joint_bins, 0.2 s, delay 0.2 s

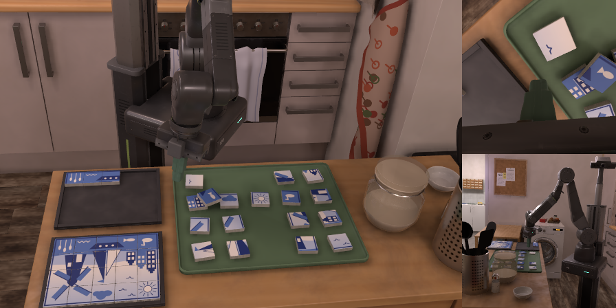R joints 57 30 107 -11 42 38, 202 -385 57, -9 -9 -99, 99 5 -9, 0. Torso joints 490. Base. Camera 659 -1195 825, -30 74 -60, 91 41 6

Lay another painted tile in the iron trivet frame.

126 128 125 132 132 137 93 128 128 128 128
